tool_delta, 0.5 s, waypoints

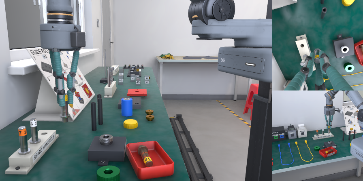R -195 164 637, -2 100 1, 89 1 46, 17. Base. Camera 1082, 0 21 98, 100 0 0

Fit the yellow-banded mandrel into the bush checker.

R421578505498499481492
